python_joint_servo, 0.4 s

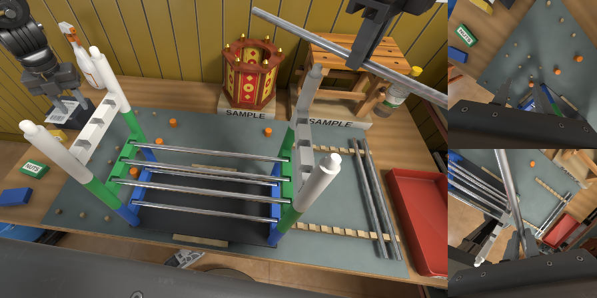R joints 147 15 -121 102 -68 50 -56, 464 -153 524, 0 -3 -100, 72 -69 2, 13. L joints 122 54 -136 89 -71 18 -30, 514 506 281, 0 0 -100, 49 -87 0, 43. Torso joints 851. Base. Head 9 54. Camera 122 10 717, 58 9 -81, 15 -99 0
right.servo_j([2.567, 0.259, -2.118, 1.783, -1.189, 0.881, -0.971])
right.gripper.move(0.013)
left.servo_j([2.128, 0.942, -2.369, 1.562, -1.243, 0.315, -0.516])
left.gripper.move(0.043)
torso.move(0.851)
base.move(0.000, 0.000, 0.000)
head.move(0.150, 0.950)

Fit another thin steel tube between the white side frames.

right.servo_j([2.544, 0.014, -2.037, 1.628, -1.114, 0.950, -1.180])
right.gripper.move(0.000)
left.servo_j([2.129, 0.943, -2.370, 1.561, -1.243, 0.315, -0.518])
